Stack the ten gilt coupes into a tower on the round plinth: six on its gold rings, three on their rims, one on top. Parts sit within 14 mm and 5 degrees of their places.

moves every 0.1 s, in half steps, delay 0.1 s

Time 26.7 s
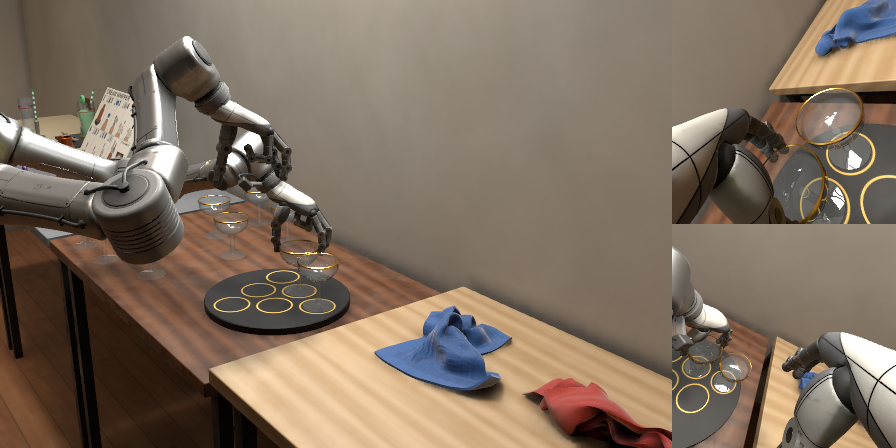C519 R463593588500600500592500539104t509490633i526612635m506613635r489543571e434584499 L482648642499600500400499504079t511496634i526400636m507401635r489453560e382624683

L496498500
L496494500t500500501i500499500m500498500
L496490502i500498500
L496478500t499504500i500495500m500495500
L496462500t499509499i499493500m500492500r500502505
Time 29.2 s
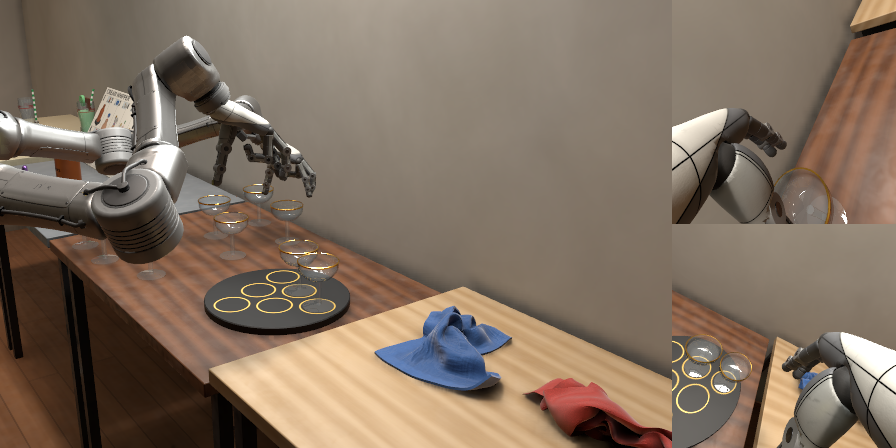C519 R463593588500600500592500539104t509490633i526612635m507613635r489543571e434584499 L470642732500600500400500504100t509507634i526391635m507391635r489456571e361612720

L496498502
hold
hold
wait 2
L500498496
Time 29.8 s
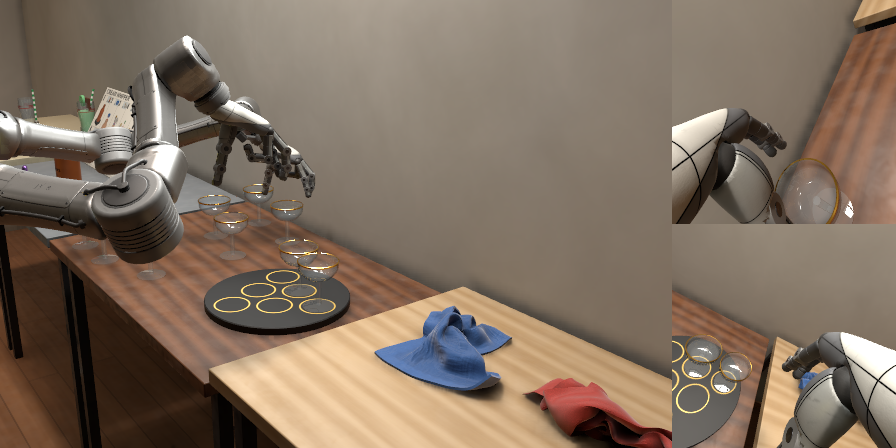C519 R463593588500600500592500539104t509490633i526612635m507613635r489543571e434584499 L469643734500600500400500504100t509507634i526391635m507391635r489456571e360612721

hold
hold
hold
L496512500
L496528500
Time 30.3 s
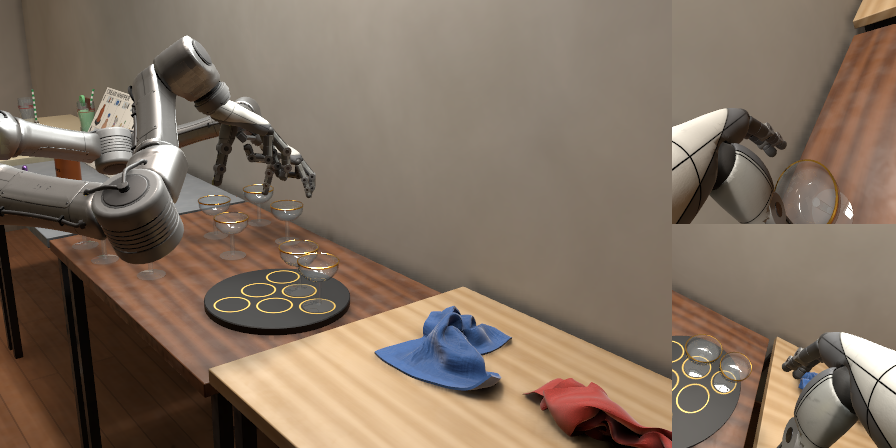C519 R463593588500600500592500539104t509490633i526612635m506613635r489543571e434584499 L469643734500600500400500504100t509507634i526391635m507391635r489456571e360612721

L498540500
L498538498t500499500i500502500m499502500
L498530498t501496500i500505500m499505500
L496518498t501493500i500508500m500508500
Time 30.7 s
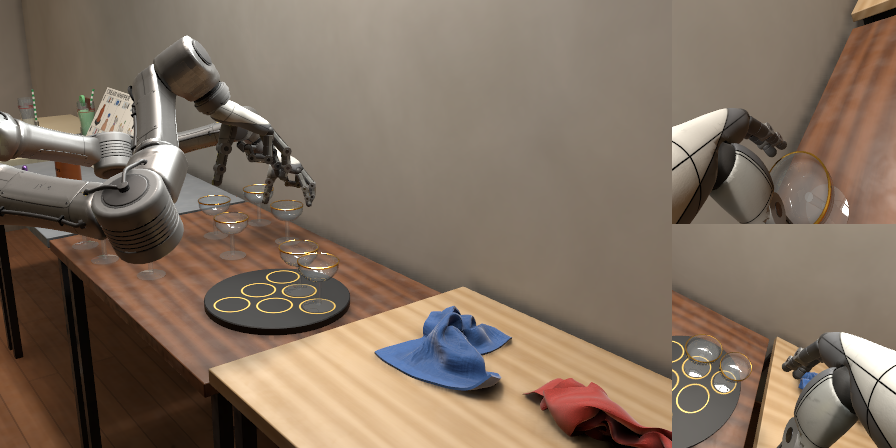C519 R463593588500600500592500539104t509490633i526612635m506613635r489543571e434584499 L469650734500600500400500504099t509507634i525392636m507392635r489456571e360616720

L498506498500500500500t502491500i500509500m500510500
L498500498t502490500i500510500m500510500
Lt501494500i500504500m500505500
Lt500498500i500501500m500501500
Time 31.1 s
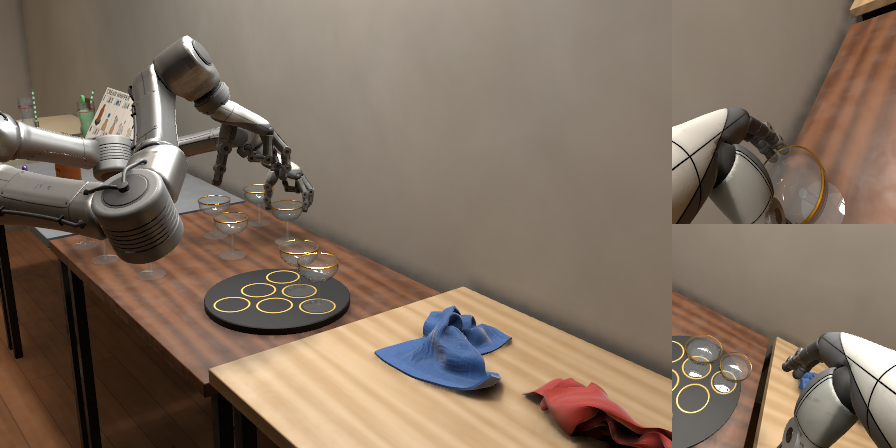C519 R463593588500600500592500539104t509490633i526612635m506613635r489543571e434584499 L469653734500600500400500504081t511498634i525402636m507402635r489456571e360617719

Lt500490501i500503501m500503500r500500498
Lt500483501i499507501m500507500r500500497
Lt501482500i499508500m500508499r500500497
L498496500t500483500i499509500m500509499r500500497
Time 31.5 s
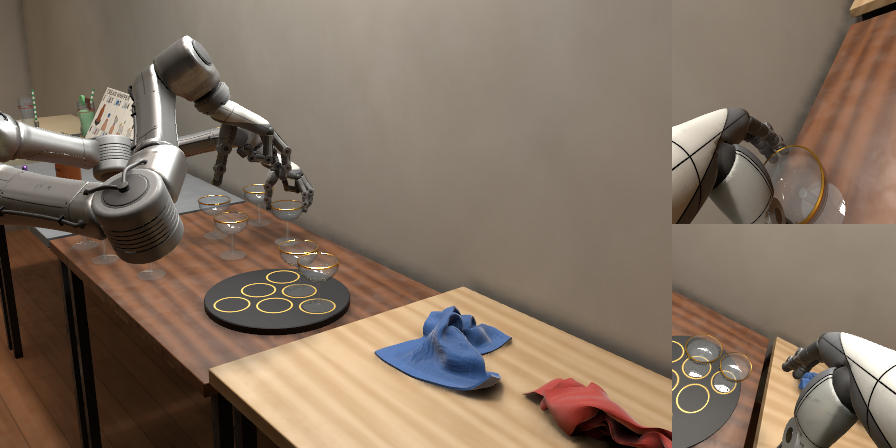C519 R463593588500600500592500539104t509490633i526612635m506613635r489543571e434584499 L469653734500600500400500504079t511497634i526402636m507402636r489456569e360617719

L498484498t500483500r500500497
L497466492t500483500m500509499r500500497
L498442476500506500500t500483500r500500497
L499426458500510500500t500483500r500499497e512466505
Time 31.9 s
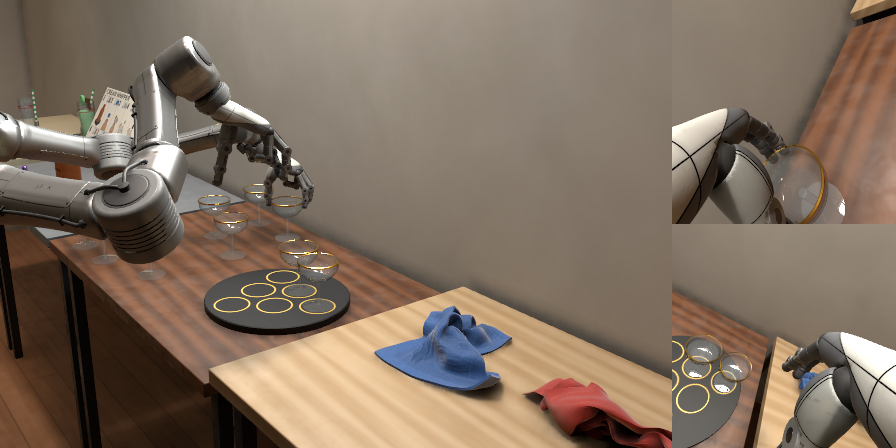C519 R463593589500600500592500539104t509490633i526612635m506613635r489543571e434584499 L469649733500600500400500504078t511496634i525402636m507403635r489456565e360616720

L499426432500514500500t500483500r500499497
L499436414500518500500t500483500r500499497
L500450400498522500500t500483500r500499498
L500458396498522500500t500483500
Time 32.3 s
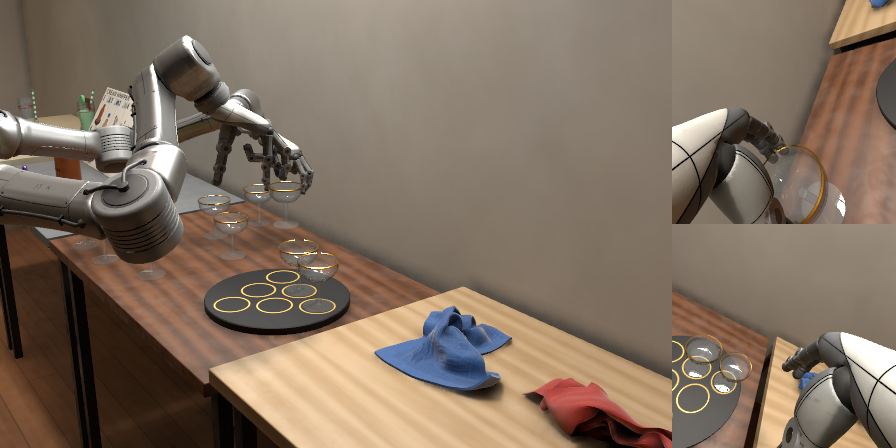C519 R463593588500600500592500539104t509490633i526612635m506613635r489543571e434584499 L470635719500600501401500515078t511496634i525402636m507403635r489455561e361611720

L500462394500522500500t500483500r500499499
L499462392500524502500t500483500
L499462392498524502500t500483500
L500462394498524500500t500483500
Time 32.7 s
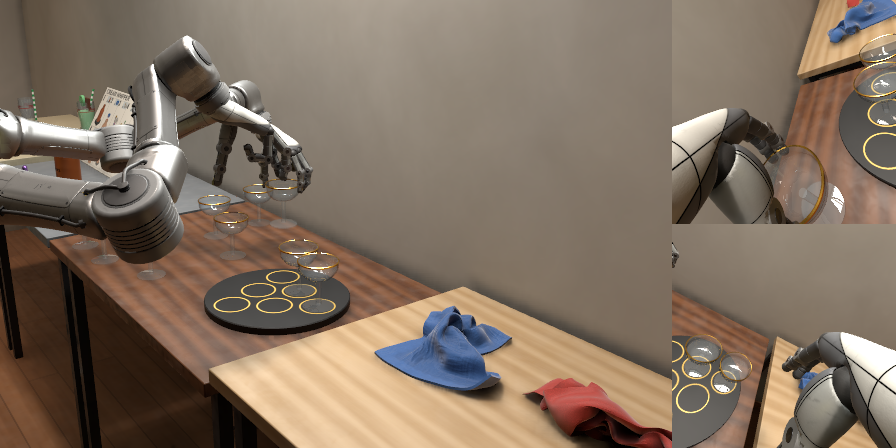C519 R463593588500600500592500539104t509490633i526612635m507613635r489543571e434584499 L470628697500600501405499531078t511496634i525402636m507403635r489454560e365610717

L500462394498526500500t499483500
L500462394498526500500t499483500
L500460394500526500500t499483500
L498462394500526500500t499483500
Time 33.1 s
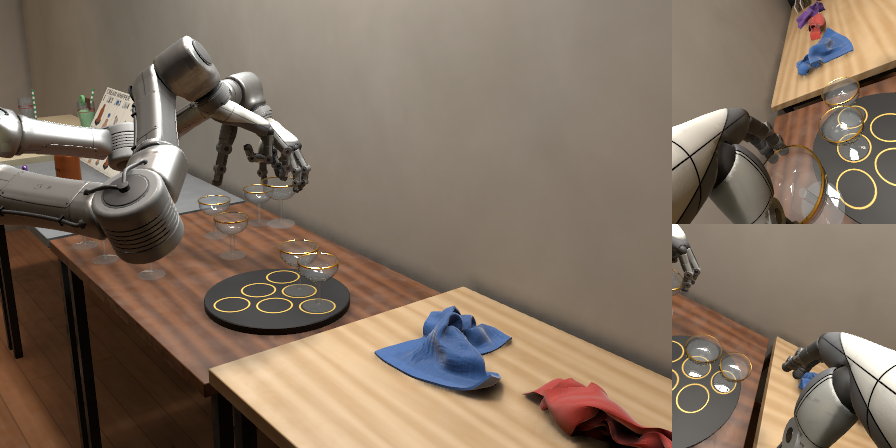C519 R463593588500600500592500539104t509490633i526612635m506613635r489543571e434584499 L470620674500600500412500548078t511496634i525402636m507403635r489454560e372608711

L498460396498526500500t499483500
L500460396498526500500t499483500
L500462396498526500500t499483500
L500464394500524500500t499483500
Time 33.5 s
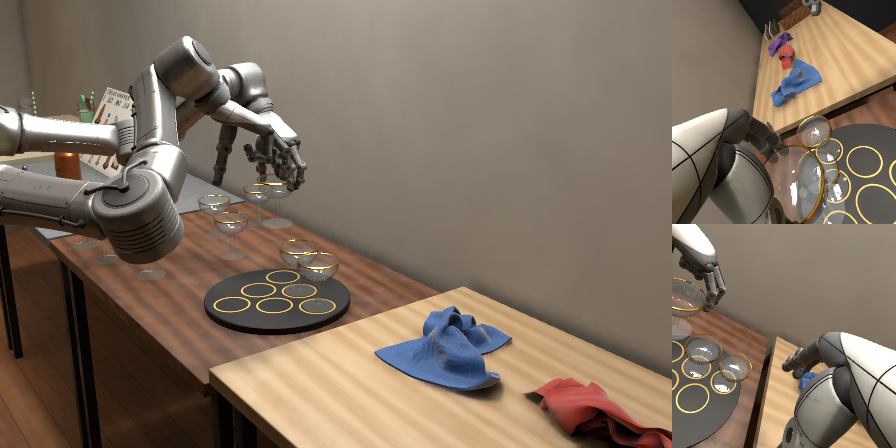C519 R463593588500600500592500539104t509490633i526612635m507613635r489543571e434584499 L470613652500600500423500564078t511496634i525402636m507403635r489454560e380603702

L498470394500524500500t499483500
L498480398500524498500t499483500
L497514412498522498500t499483500
L498552430498520500500t499483500
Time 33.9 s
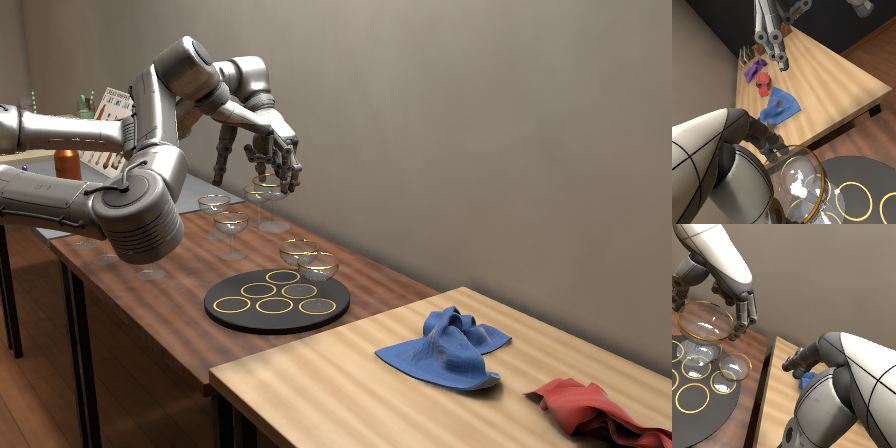C519 R463593588500600500592500539104t509490633i526612635m507613635r489543571e434584499 L470608630500600501435500576078t511496634i525402636m507403635r489454560e388598691

L498584456498520500500t499483500
L498600476498520500500t499483500
L495604490500518500500t499483500
L496598498500516498500t499483500
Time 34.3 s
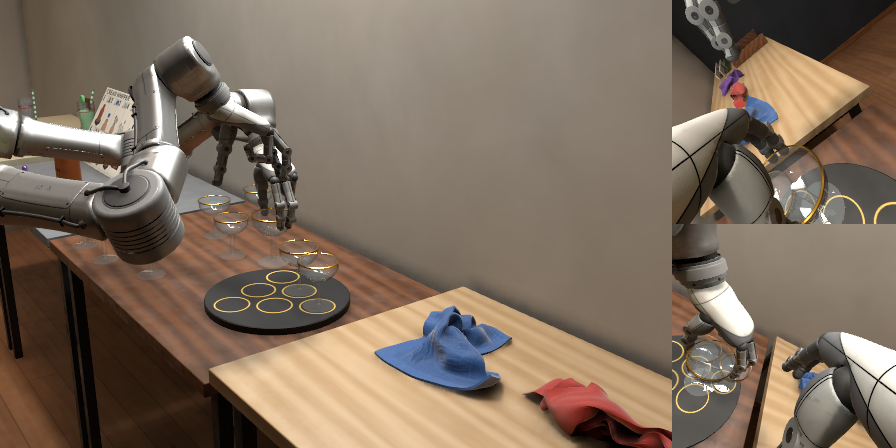C519 R463593588500600500592500539104t509490633i526612635m506613635r489543571e434584499 L470627622499600500447500585078t511496634i525402636m507403635r489454560e389606685

L496580500500512498500t499483500
L496558500500508500500t499483500
L496528500t499483500
Lt498483500
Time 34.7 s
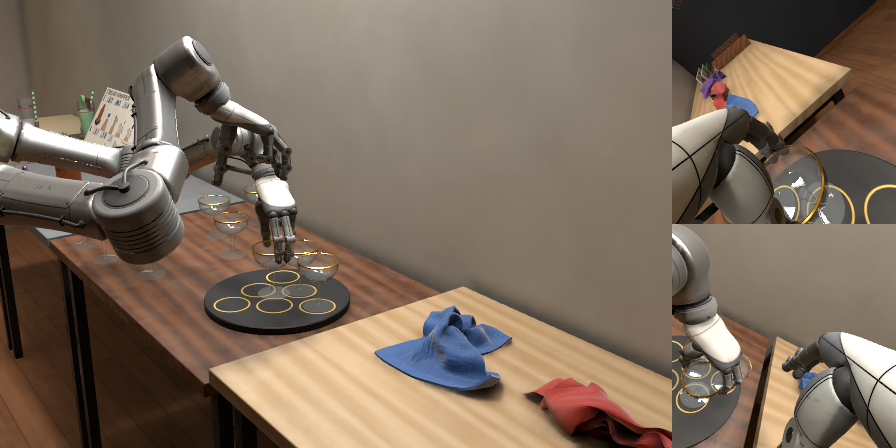C519 R463593588500600500592500539104t509490633i526612635m506613635r489543571e434584499 L470642621499600500454500589078t511496634i525402636m507403635r489454560e386615683

Lt498483500
Lt498483500
Lt498483500
Lt498483500
L496496502t498483500
L496496504t498483500
Lt498483500
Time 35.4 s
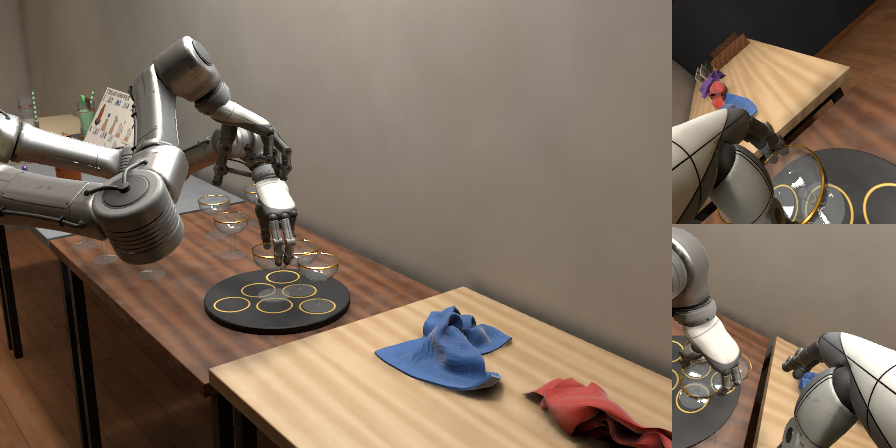C519 R463593588500600500592500539104t509490633i526612635m507613635r489543571e434584499 L470643622500600500454500589078t511496634i525402636m507403635r489454560e386616683

Lt498483500
Lt498483500
Lt498483500
Rt500503501i500497501m500497500 L498504500t498483500
Rt500507502r500500499e500494496 L498514500498500498500t498483500
Rt500502500i500499500m500499500r501500500 L498520500t498483500e496508500
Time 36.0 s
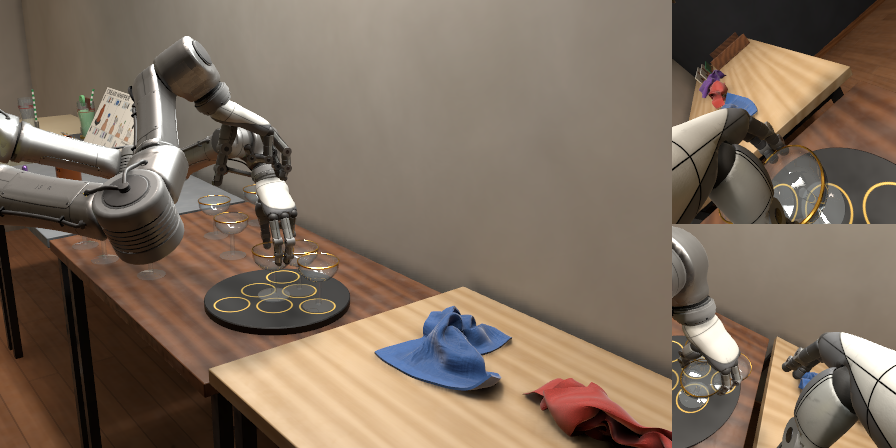C519 R463593588500600500592500539104t509490633i526612635m506612635r489543571e434584499 L470643622500600500454500589078t511496634i525402636m507403635r489454560e386616683

R496496500500500498500t500502500m500499500r501500500 L496520500t498483500
R496496502t500508502i500497501m500495501r500500498 L496514500500500498500t498483500i500509500
Rt500499500i500499500m500499500r499500500 L496512500t498483500
L498506500t499492500i500504500m500505499
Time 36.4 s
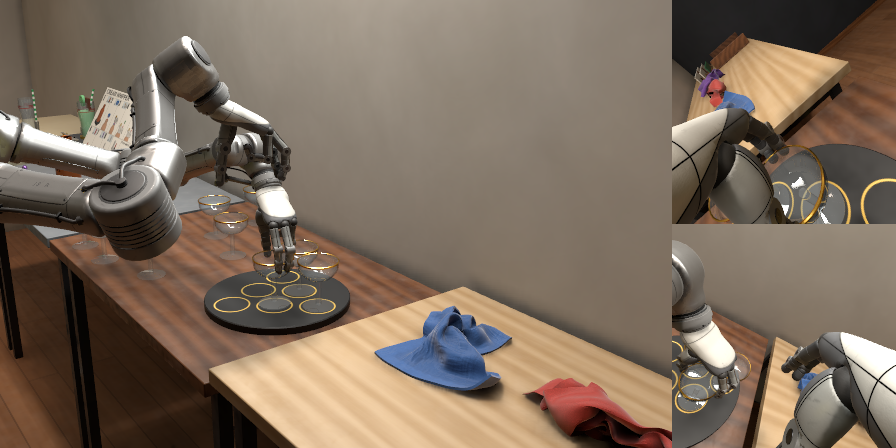C519 R463593588500600500592500539097t510496635i526610636m506609636r490543571e434582498 L470648622500600499454501589078t511496634i526402636m507403635r489454560e385618684

Ri500502499 Lt500499500i499500500m499500500
Ri500504499 Lt500501500i499499500m500499500
L496498502
L496496502i500499500m500499500
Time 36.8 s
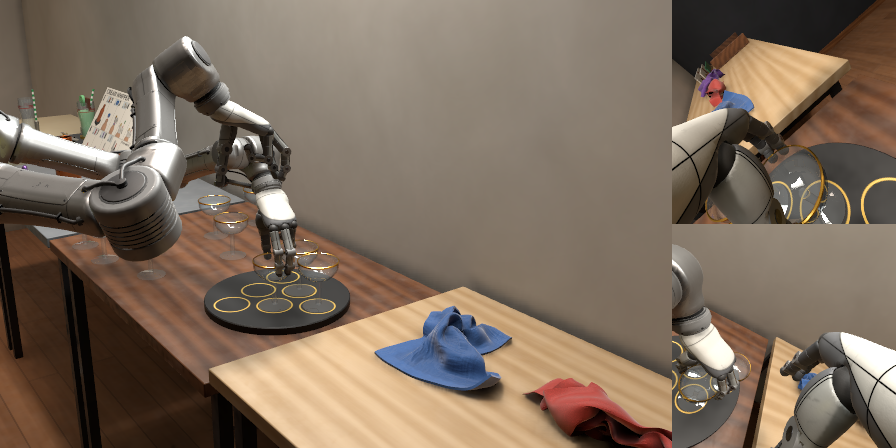C519 R463593588500600500592500539098t509494634i525606637m506609635r489543571e434582498 L470649622501600499454501589081t511498634i525401635m506401635r489454560e385619684

Ri500502499 L496490504t500501500i500499500m500499500
L496478502t499505500i500495500m500495500r500500501
Ri500501500 L496460502t499509500i500491500m500491500r500502505
R493500511500498500500 L495450514500496500500t499507500i500494501m500491500r500501506
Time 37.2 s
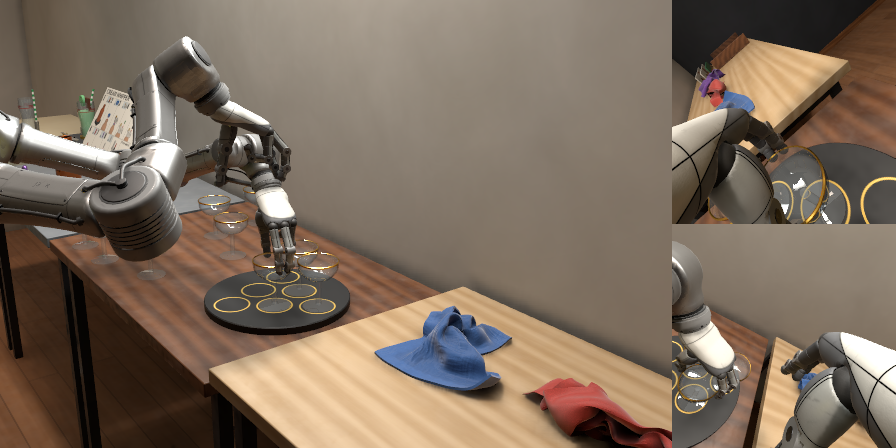C519 R463593588500600500592500539099t509493634i525607637m506609635r489543571e434582498 L470647622501600499454501589086t510500634i525398635m507399635r489454560e385618684

R490508527500496500500 L493448537500490502500i500496500m500495500r500501506
R486516549500494500500 L487458567500484502500r500501506
R481524568500492500500 L484470596500480500500
R478528580500490500500 L479484610500478500500r500501503
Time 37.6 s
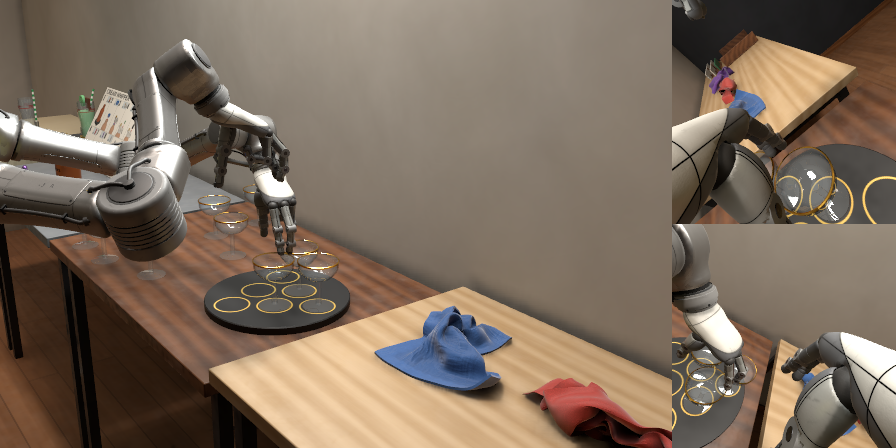C519 R462595593500600500591500541100t509493634i526610636m506609635r489543571e436584503 L469637629500600500448500585100t509507634i526391636m507391635r489456568e384614690

R477532586500490500500 L477494614500476502500
R475532588500488500500 L479498612500474502500
R475534590502488498500 L479502612500472500500
R475534592502486498500 L479502612500472500500
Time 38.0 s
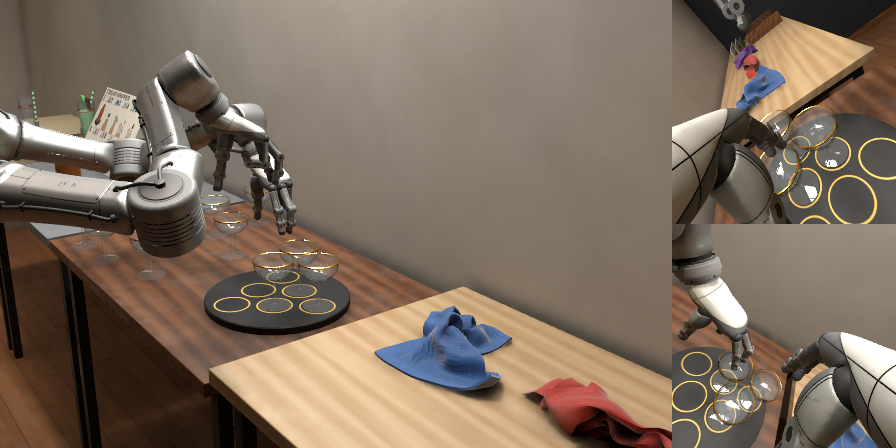C519 R458602611500600499588501548100t509493634i526610636m506609635r489543571e441588517 L465636652500600500434500575101t509507634i526391635m507391635r489457571e375616703

R475534592500486500500 L477502612502470500500
R475534590500486500500 L479502614502470500500
R475534590502486500500 L479504614500470500500
R475534590502484500500 L479502612500470500500
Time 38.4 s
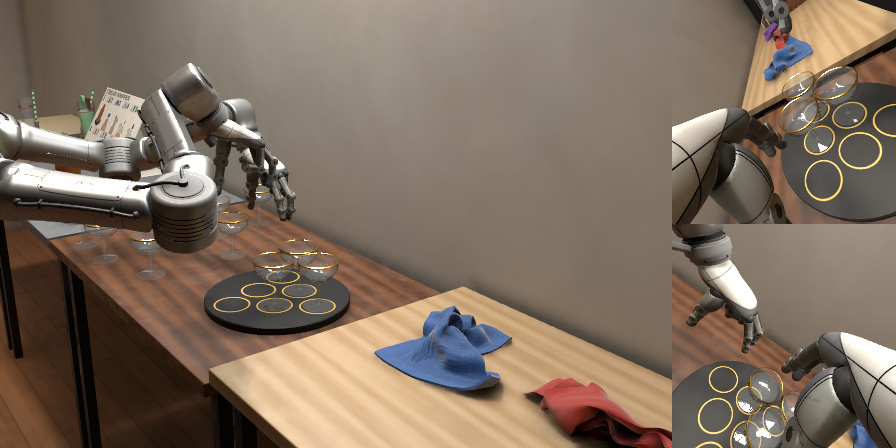C519 R454609630500600499583501556100t509493634i526610636m506609635r489543571e443593534 L462636676500600500420500559101t509507634i526391635m507391635r489457571e364618714

R477534588502484500500 L479502610500468502500
R477534588502484498500 L479500612502468500500
R477534588502484498500 L479502610502468500500
R477534588502486500500 L479502610502468500500
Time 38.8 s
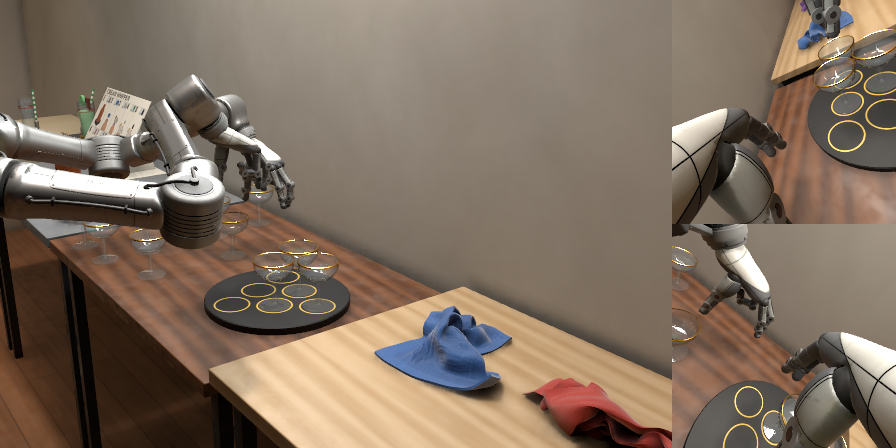C519 R449617649500600499576500565100t509493634i526610636m506609635r489543571e443597549 L458637699500600499408500540101t509507634i526391635m507391635r489457571e355618722

R477534588502486500500e485510569 L481504610500470500500
R477534588502486500500 L481502612502470500500
R477532588502484500500 L479502610502470500500
R477532588502486500500 L479502608502470500500
